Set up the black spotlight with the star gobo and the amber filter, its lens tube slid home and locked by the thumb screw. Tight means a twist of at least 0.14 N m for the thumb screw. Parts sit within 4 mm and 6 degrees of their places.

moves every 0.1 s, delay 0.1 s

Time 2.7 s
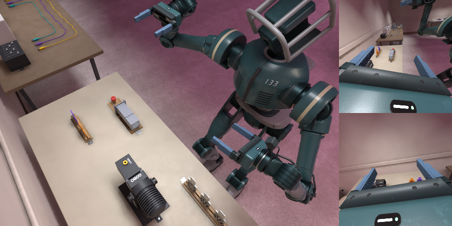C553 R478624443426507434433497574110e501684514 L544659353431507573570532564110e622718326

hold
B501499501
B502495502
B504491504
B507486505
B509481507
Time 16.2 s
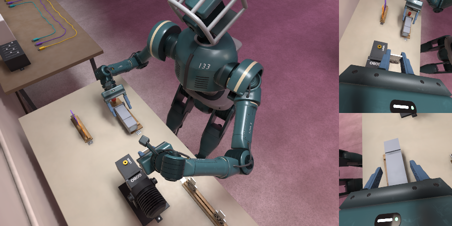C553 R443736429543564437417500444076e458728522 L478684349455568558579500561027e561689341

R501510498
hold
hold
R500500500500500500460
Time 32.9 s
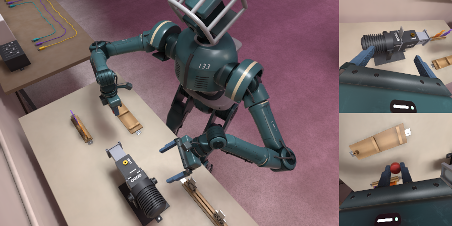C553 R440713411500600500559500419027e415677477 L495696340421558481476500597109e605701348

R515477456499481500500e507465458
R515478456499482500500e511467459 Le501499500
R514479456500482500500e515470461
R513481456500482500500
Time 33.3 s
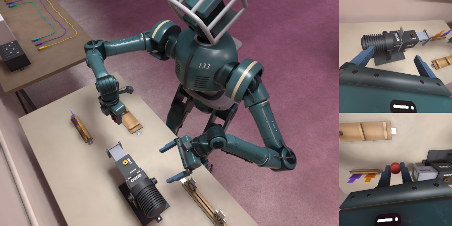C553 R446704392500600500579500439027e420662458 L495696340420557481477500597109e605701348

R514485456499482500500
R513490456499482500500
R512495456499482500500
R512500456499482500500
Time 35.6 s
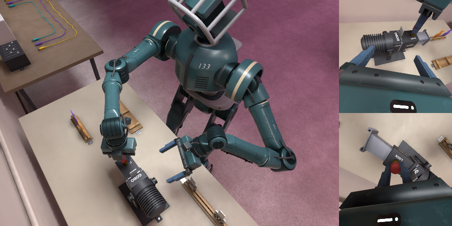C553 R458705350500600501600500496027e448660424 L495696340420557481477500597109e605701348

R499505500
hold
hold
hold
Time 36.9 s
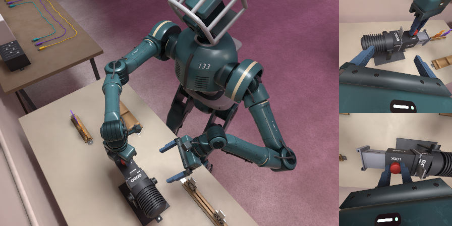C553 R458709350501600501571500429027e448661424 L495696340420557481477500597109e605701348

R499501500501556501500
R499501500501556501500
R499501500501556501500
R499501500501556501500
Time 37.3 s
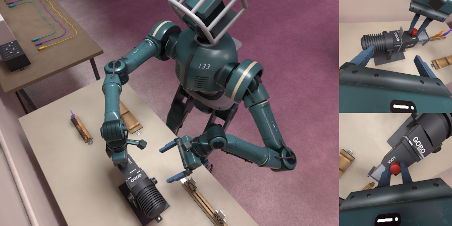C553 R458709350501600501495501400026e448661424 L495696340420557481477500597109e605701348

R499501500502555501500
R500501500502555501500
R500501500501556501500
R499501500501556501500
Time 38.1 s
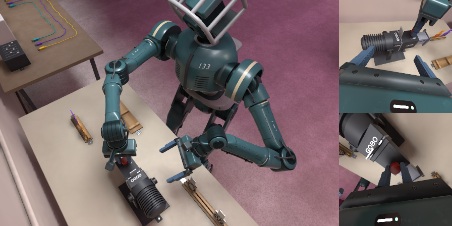C553 R458709350501600502401501514026e448661424 L495696340420557481477500597109e605701348

R499501499500555502500
R499501499501556502500
R499501499501556502500
R498501500501555502500
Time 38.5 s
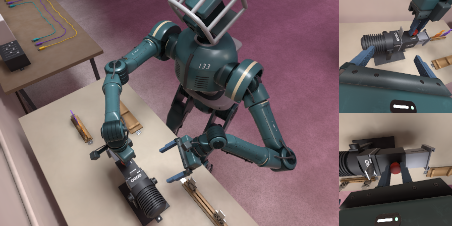C553 R458709350501600502444499583027e448661424 L495696340420557481477500597109e605701348

R498501500501555502500e501504498
R498501500501555501500
R499501500501555501500
R499501500501556501500
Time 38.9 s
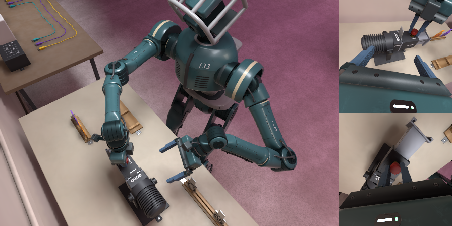C553 R458709350501600501523499597026e448662424 L495696340420557481477500597109e605701348

R499500500502556501500
R498500500502555501500
R499500500501551501500
R499500500501532501500
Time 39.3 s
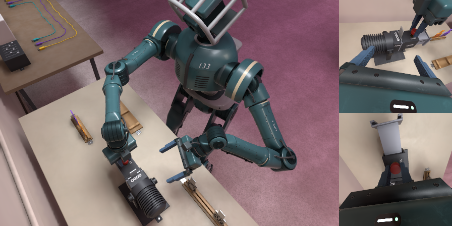C553 R458709350500600501587499550026e448662424 L495696340420557481477500597109e605701348

R499500500501512500500
hold
R499500500500500500500
hold
R499500500500496500510
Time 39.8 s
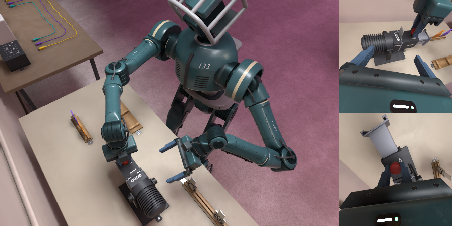C553 R458709350500600502591499540026e448662423 L495696340420557481477500597109e605701348

R499500500500476500508
R499500500500455499500
R500500500499446499500
R501500500499445499500
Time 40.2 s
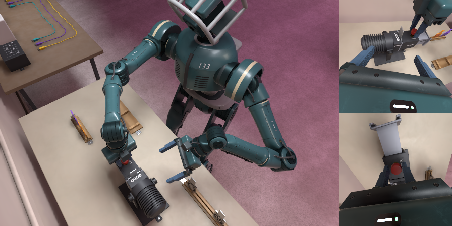C553 R458709350500600502565498576034e448662424 L495696340420557481477500597109e605701348

R501500500499445499500
R500500500500444499500
R500500500500444500500
R500500500499445499500
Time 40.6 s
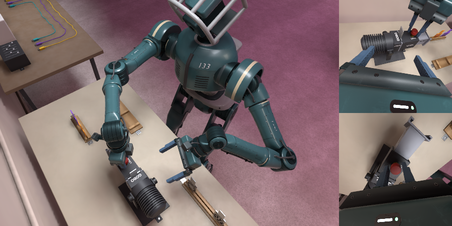C553 R458709350500600502487498599034e448662423 L495696340420557481477500597109e605701348

R500500500499445499500
R500500500499444499500
R500500500499444500500
R500500500500445500500
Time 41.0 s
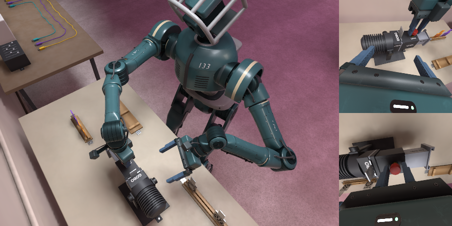C553 R458709350501600502418500557034e448662424 L495696340420557481477500597109e605701348

R500500500500445499500
R500500500500444499500
R499500500499444499500
R500500500499445499500
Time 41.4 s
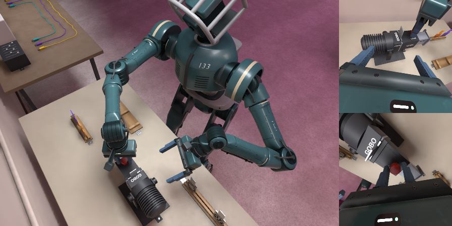C553 R458709350500600502403500477034e448661424 L495696340420557481477500597109e605701348

R500500500500445499500
R500500500500444499500
R500500500499444499500
R500500500499445499500
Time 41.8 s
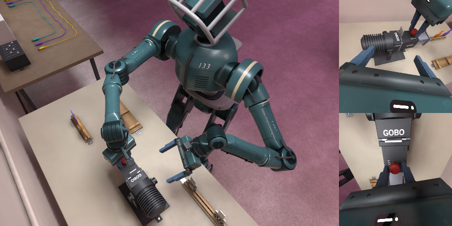C553 R458709350500600502452502412034e448661424 L495696340420557481477500597109e605701348

R500500500500445499500
R501500500500444499500
R500500500499444499500
R500500500499452500483
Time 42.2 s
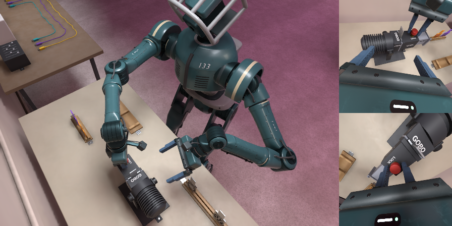C553 R458709350501600502523502403034e448661424 L495696340420557481477500597109e605701348

R500500500500491500500
R500500500501532500500
R500500500501552501500
R500500500501556501500
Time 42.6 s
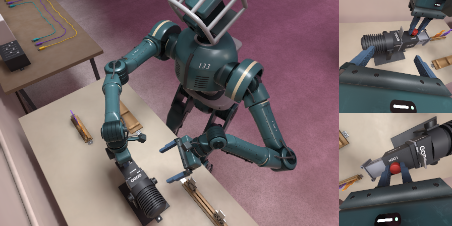C553 R458709350501600502529501404027e448661424 L495696340420557481477500597109e605701348

R500500500501556501500
R500500500501556501500
R500500500501556501500
R500500499501555501500
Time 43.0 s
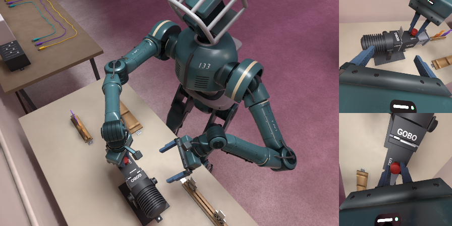C553 R458709350500600502447502415027e448661424 L495696340420557481477500597109e605701348

R500500499501555501500
R500500499500556501500
R499500499500556501500e500504499
R499500499500556501500
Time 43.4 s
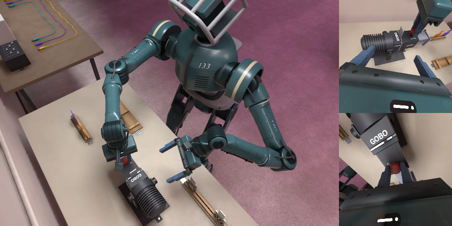C553 R458709350501600502402501482027e448662424 L495696340420557481477500597109e605701348

R499500499500556501500
R499500499500555501500
R499500499501555502500
R498500499501556502500
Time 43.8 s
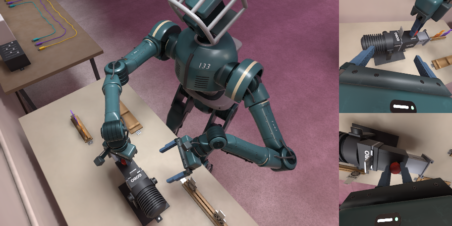C553 R458709350501600501420500560027e448662424 L495696340420557481477500597109e605701348

R498500499501556502500
R498500499501556502500
R498500499501556502500
R498500500501556501500
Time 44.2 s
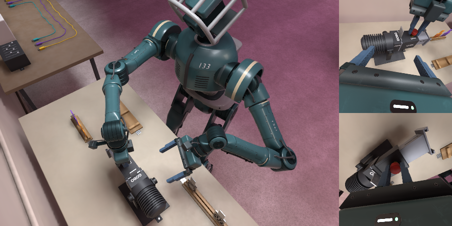C553 R459709350501600501492499600027e448662424 L495696340420557481477500597109e605701348

R498500500501556501500
R498500500501556501500
R498500500502556501500
R498500500502552501500
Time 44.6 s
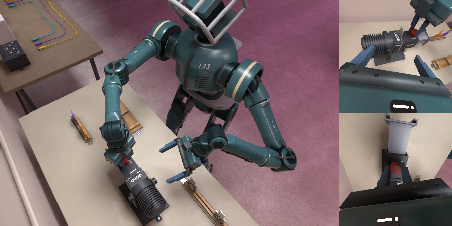C553 R459709350501600501569499573027e448662424 L495696340420557481477500597109e605701348

R498500501501532501500
R498500501500512500500
hold
hold
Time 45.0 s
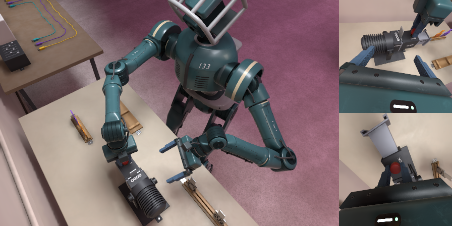C553 R458709350501600501591499540027e448662424 L495696340420557481477500597109e605701348

R499500501500476500510
R499500501500453500508
R499499500500444500500
R500499500500444499500
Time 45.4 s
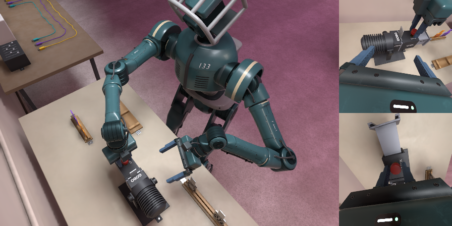C553 R458709350500600502565499576035e448662424 L495696340420558481477500597109e605701348

R500500500500445499500
R499500500499445499500
R500500499499444499500
R500500500499444499500
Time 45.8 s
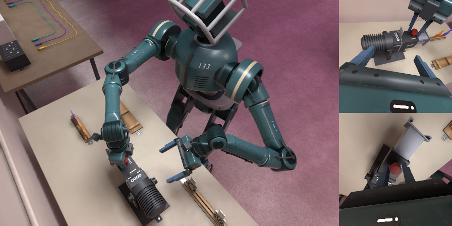C553 R458709350501600502487498599035e448662424 L495696340420557481477500597109e605701348

R500500500499445499500
R500500500499445500500
R500500500500444500500
R500500500500444499500
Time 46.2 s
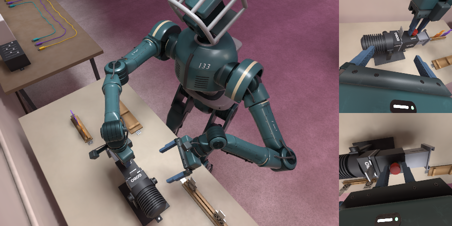C553 R458709350500600502418499557035e448661424 L495696340420558481477500597109e605701348

R500500500500445499500
R500500500499445499500
R500500500499444499500
R500500500499444499500
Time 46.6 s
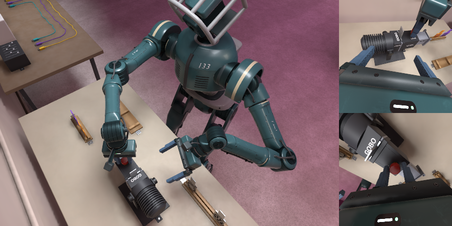C553 R458709350500600502403501477035e448661424 L495696340420557481477500597109e605701348

R500500500500445499500
R500500500500445499500
R500500500499444499500
R500500500499444499500
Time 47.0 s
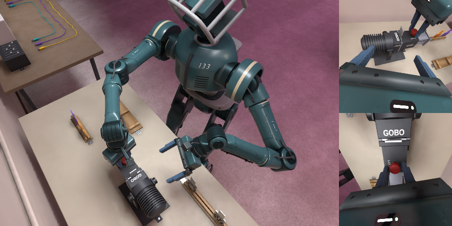C553 R458709350500600502452502412035e448661424 L495696340420557481477500597109e605701348

R500500500500445500500
R500500500500445500500
R500500500499444499500
R500500500500452499483
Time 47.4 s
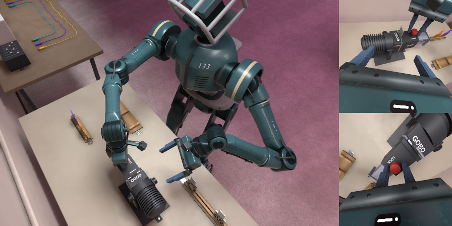C553 R458709350500600502533502406035e448661424 L495696340420557481477500597109e605701348

R500500500500491500500
R500500500500532500500
R500500501500552500500
R500500500501556501500
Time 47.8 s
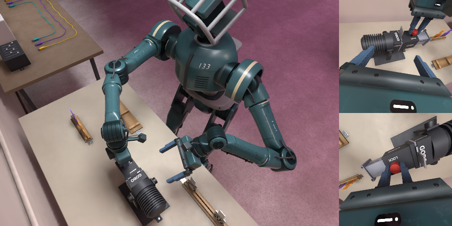C553 R458709350501600501529501404027e448661424 L495696340420557481477500597109e605701348

R500500500501555501500
R500500500501555501500
R500500500501556501500
R500500499501556501500
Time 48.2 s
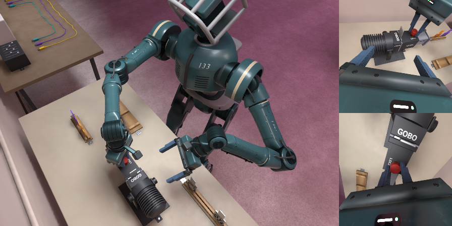C553 R458709350500600502448502414027e448661424 L495696340420557481477500597109e605701348

R500500499501556501500
R500500499500555501500e500504500
R500500499500555501500
R499500499500556501500
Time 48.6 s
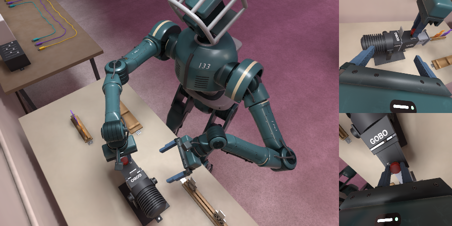C553 R458709350501600502402501481027e448662424 L495696340420558481477500597109e605701348

R499500499500556501500
R499500498500556502500
R499500499501556502500
R498500499501555502500
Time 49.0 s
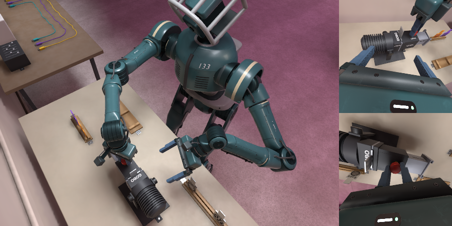C553 R459709350501600502420500560027e448662424 L495696340420557481477500597109e605701348

R498500499501555502500
R498500499501556502500
R498500499501556502500
R498500500501556502500
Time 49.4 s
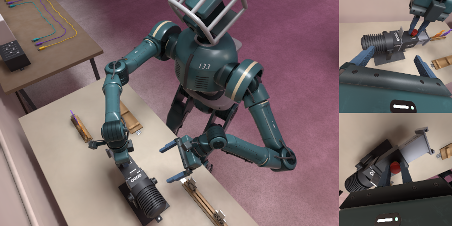C553 R459709350501600502491498600027e448662424 L495696340420557481477500597109e605701348

R498500500501556502500
R498500500501556501500
R498500500501555501500
R498500501501552501500
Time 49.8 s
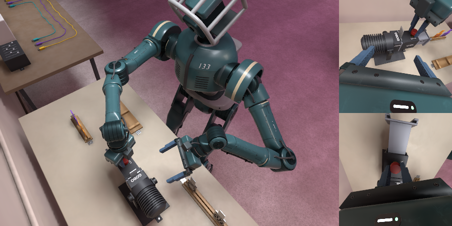C553 R459709350501600501568499573027e448662424 L495696340420557481477500597109e605701348

R498500501501533501500
hold
hold
hold
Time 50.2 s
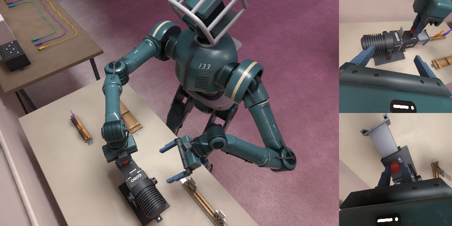C553 R458709350500600501591499542027e448662424 L495696340420557481477500597109e605701348

R498500501500477500510
R498500501500454500508
R499500501500445500500
R501500500500444499500
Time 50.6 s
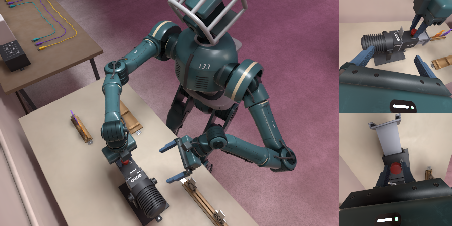C553 R458709350500600501565499576035e448662424 L495696340420558481477500597109e605701348

R501500500500444499500
R500500500500444499500
R500500500499444500500
R500500500499444499500
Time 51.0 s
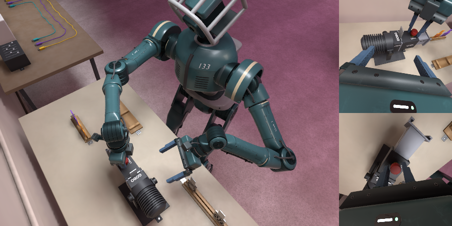C553 R458709350500600502486498599035e448662424 L495696340420557481477500597109e605701348

R499500500500445499500
R500500500500445499500
R500500500499445499500
R500500500499444499500
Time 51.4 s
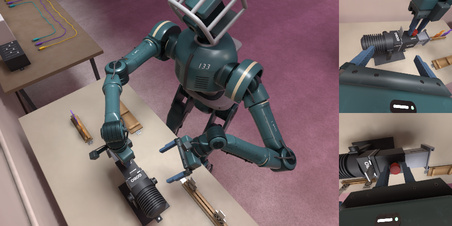C553 R458709350500600502417499556035e448661424 L495696340420557481477500597109e605701348

R500500500499444499500
R500500500499445499500
R500500500499445500500
R500500500499444500500
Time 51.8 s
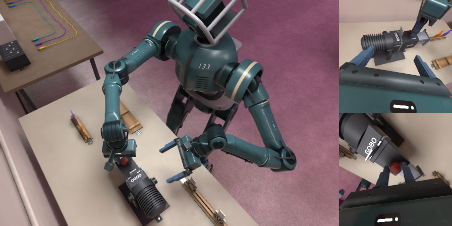C553 R458709350501600502401501487035e448661424 L495696340420557481477500597109e605701348

R500500500500444499500
R500500500500445499500
R500500500500445499500
R500500500499444499500
